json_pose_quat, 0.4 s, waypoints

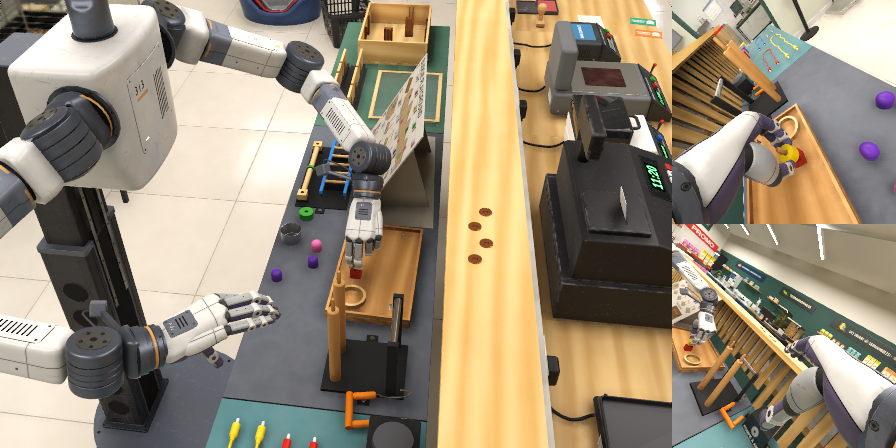R 399 -421 1112, 49 42 -77, 59 49 64, 96, tips 15 -12 123, 21 106 124, 4 106 125, -13 107 122, -28 104 102. L 515 30 869, 0 -4 -100, 0 100 -4, 18, tips 14 -31 124, 24 -65 125, 5 -63 125, -10 -43 56, -22 -42 51. Camera 659 -1074 1887, -13 76 -64, 99 15 -2
{"right": {"position": [0.399, -0.421, 1.112], "rotation": [0.142, 0.398, 0.852, 0.310], "gripper": 0.096, "thumb": [0.015, -0.012, 0.123], "index": [0.021, 0.106, 0.124], "middle": [0.004, 0.106, 0.125], "ring": [-0.013, 0.107, 0.122], "little": [-0.028, 0.104, 0.102]}, "left": {"position": [0.515, 0.030, 0.869], "rotation": [0.002, 0.000, -1.000, 0.018], "gripper": 0.018, "thumb": [0.014, -0.031, 0.124], "index": [0.024, -0.065, 0.125], "middle": [0.005, -0.063, 0.125], "ring": [-0.010, -0.043, 0.056], "little": [-0.022, -0.042, 0.051]}}

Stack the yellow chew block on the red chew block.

{"left": {"position": [0.514, 0.030, 0.861], "rotation": [0.005, 0.000, -1.000, 0.015], "gripper": 0.023, "thumb": [0.014, -0.027, 0.124], "index": [0.024, -0.068, 0.125], "middle": [0.005, -0.066, 0.125], "little": [-0.021, -0.042, 0.051]}}
